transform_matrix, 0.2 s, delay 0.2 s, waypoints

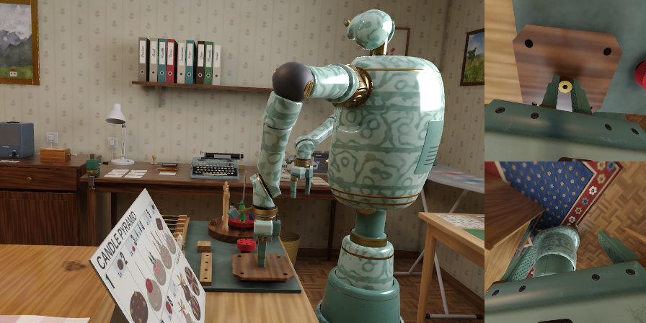R 371 -173 86, 0 1 -100, 0 -100 -1, 110. L 101 493 53, 0 -1 -100, 57 -82 0, 21. Base. Camera -485 1351 483, 61 -78 -15, -78 -62 5
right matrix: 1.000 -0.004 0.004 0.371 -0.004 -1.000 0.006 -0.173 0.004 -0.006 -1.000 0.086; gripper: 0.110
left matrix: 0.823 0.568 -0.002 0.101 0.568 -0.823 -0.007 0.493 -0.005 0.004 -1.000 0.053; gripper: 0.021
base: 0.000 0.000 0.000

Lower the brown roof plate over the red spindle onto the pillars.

right matrix: 1.000 -0.003 0.002 0.370 -0.003 -1.000 0.005 -0.173 0.002 -0.005 -1.000 0.085
left matrix: 0.823 0.568 -0.002 0.114 0.568 -0.823 -0.006 0.486 -0.005 0.003 -1.000 0.096; gripper: 0.000
